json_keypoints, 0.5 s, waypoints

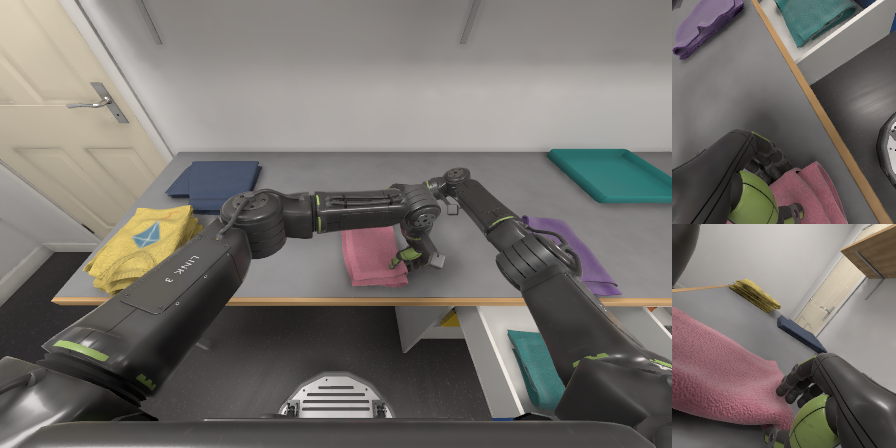R 593 -157 833, 0 42 -91, 14 90 42, 36, tips 15 21 124, 21 73 126, 4 72 127, -13 73 122, -28 75 110. L 408 -175 835, 0 41 -91, -15 90 40, 35, tips 15 -21 124, 21 -71 126, 5 -71 126, -13 -73 122, -29 -73 110. Base. Head 0 49. Camera 102 -3 1354, 66 0 -75, 0 -100 0
{"right": {"points": [593.2, -208.2, 941.7, 589.4, -182.6, 821.2, 597.4, -132.1, 844.8], "thumb": [15.4, 21.0, 124.2], "index": [21.2, 72.7, 126.4], "middle": [4.1, 71.9, 126.7], "ring": [-13.4, 73.3, 122.4], "little": [-28.4, 75.3, 109.9]}, "left": {"points": [408.1, -223.7, 944.2, 404.0, -149.9, 845.7, 412.3, -199.6, 823.5], "thumb": [15.2, -20.9, 124.3], "index": [21.3, -71.0, 126.2], "middle": [4.5, -70.9, 125.7], "ring": [-12.9, -73.0, 122.4], "little": [-28.9, -72.6, 110.3]}, "base": [0.0, 0.0, 0.000], "head": [-0.001, 0.849]}

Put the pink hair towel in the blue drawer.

{"right": {"points": [593.2, -209.7, 944.1, 588.6, -191.9, 821.2, 597.8, -133.1, 846.4], "thumb": [15.4, 17.0, 124.2], "index": [21.6, 76.3, 125.6], "middle": [3.8, 77.2, 125.2], "ring": [-12.1, 76.2, 121.8], "little": [-28.2, 79.1, 109.5]}, "left": {"points": [408.0, -225.7, 946.1, 402.9, -150.7, 847.2, 412.7, -210.1, 822.9], "thumb": [15.2, -16.9, 124.3], "index": [21.4, -77.0, 125.2], "middle": [3.4, -77.1, 125.0], "ring": [-12.4, -76.9, 121.7], "little": [-27.9, -78.6, 109.3]}, "base": [-0.2, 0.0, 0.000], "head": [0.001, 0.849]}
